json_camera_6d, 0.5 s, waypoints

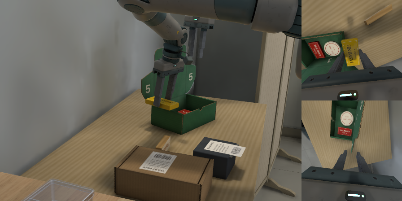R 197 -203 1691, -8 97 24, -75 -22 62, 40. L 45 2 1452, -16 90 41, -65 21 -73, 57. Base. Camera 573, 3 -95 -31
{"right": {"position": [0.197, -0.203, 1.691], "rotation": [-0.653, 0.132, -0.746, -0.752, -0.222, 0.620], "gripper": 0.040}, "left": {"position": [0.045, 0.002, 1.452], "rotation": [0.738, 0.384, -0.555, -0.655, 0.209, -0.726], "gripper": 0.057}, "base": [0.000, 0.000, 0.000]}

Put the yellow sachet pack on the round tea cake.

{"right": {"position": [0.198, -0.203, 1.691], "rotation": [-0.653, 0.130, -0.746, -0.752, -0.223, 0.620], "gripper": 0.040}, "left": {"position": [0.114, 0.001, 1.549], "rotation": [0.738, 0.384, -0.554, -0.655, 0.213, -0.725], "gripper": 0.054}, "base": [0.000, 0.000, 0.000]}
